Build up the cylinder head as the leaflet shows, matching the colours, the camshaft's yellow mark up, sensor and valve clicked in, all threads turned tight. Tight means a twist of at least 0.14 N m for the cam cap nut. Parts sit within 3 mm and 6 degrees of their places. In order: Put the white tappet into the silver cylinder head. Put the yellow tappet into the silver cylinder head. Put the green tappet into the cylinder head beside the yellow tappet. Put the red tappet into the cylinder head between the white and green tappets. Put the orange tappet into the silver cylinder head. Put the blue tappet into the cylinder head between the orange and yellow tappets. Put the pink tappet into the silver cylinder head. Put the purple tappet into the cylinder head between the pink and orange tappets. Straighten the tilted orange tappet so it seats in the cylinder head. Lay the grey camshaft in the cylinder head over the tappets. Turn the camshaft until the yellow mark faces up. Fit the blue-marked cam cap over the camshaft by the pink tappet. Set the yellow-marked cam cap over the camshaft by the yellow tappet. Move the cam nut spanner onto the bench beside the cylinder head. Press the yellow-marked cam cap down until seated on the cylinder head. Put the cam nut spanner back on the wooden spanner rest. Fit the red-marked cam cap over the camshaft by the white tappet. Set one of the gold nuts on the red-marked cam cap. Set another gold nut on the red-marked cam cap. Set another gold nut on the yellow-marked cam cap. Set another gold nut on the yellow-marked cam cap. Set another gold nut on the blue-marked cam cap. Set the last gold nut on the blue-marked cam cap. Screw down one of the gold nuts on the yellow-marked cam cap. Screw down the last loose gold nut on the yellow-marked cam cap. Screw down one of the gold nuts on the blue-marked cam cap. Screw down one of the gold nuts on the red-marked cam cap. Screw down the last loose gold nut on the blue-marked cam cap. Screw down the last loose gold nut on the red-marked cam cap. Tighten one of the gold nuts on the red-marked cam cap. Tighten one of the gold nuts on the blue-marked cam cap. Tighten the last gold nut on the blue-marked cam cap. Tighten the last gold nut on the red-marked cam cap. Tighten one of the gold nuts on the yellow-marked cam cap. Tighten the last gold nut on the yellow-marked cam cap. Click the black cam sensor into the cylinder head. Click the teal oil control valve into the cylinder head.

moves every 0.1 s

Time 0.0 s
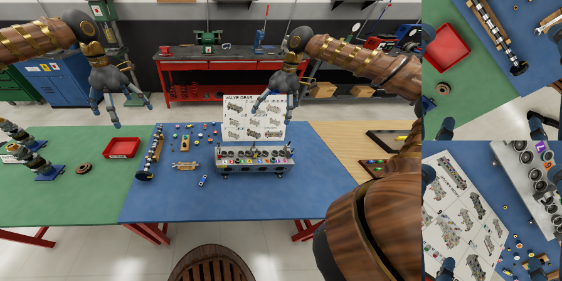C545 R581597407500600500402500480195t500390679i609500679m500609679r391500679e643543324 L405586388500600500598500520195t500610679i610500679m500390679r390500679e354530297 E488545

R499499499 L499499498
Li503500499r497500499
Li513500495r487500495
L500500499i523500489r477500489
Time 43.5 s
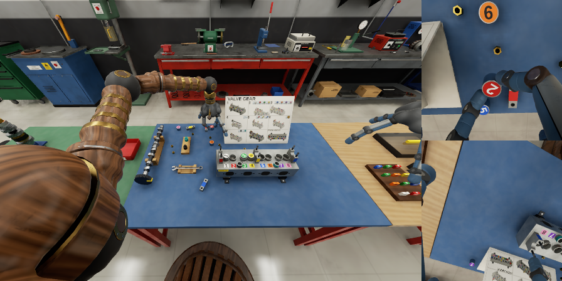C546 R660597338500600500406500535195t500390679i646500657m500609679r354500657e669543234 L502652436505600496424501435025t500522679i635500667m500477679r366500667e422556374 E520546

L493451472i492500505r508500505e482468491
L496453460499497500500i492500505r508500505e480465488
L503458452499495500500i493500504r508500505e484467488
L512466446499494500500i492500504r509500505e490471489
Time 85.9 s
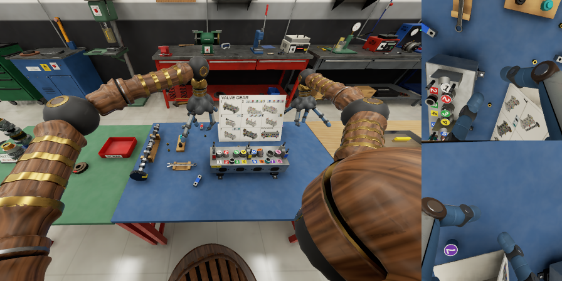C545 R648645436521595475424500435034t500468675i644500659m500521674r356500659e626568348 L489618397500600500416500554042t500531679i646500657m500469679r354500657e408556330 E480545

R499513498t500511497i497500503m500491495r503500503
R499507498t500517493i494500505m500483490r506500505
Rt500498502i501500498m500509504r499500499
hold
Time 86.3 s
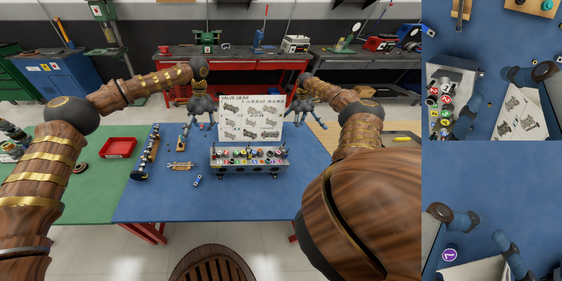C545 R648649436522594475425500434025t500475675i639500664m500520674r360500663e625570349 L489618397500600500416500554042t500531679i646500657m500469679r354500657e408556330 E480545

Ri509500492r495500496
Ri507500494r495500496
Ri503500497
R499498498i503500497m500501500
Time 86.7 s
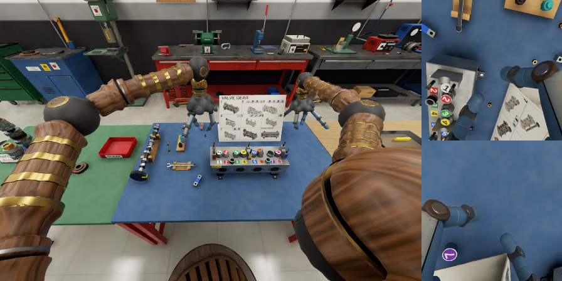C545 R648648436522594475425500434046t500467679i644500659m500532679r356500659e625570349 L489618397500600500416500554042t500531679i646500657m500469679r354500657e408556330 E480545

R498497497r498500498
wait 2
Rr497500497
hold
R499500498
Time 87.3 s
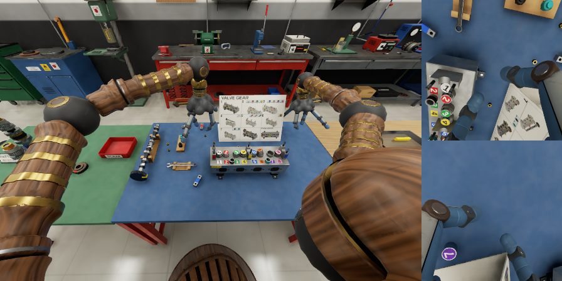C545 R648648435522594475425500434046t500467679i646500657m500533679r356500660e626569348 L489618397500600500416500554042t500531679i646500657m500469679r354500657e408556330 E480545

R499506498
R499513499
R498521500
R498525500501500500500
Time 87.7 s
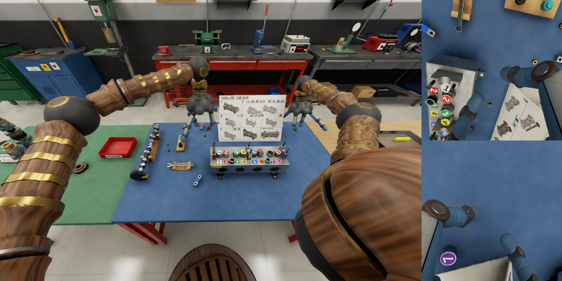C545 R648654436521594475425500434046t500467679i646500657m500533679r356500660e624573349 L489618397500600500416500554042t500531679i646500657m500469679r354500657e408556330 E480545

R499523498
R500515497
R502506495
R505500492
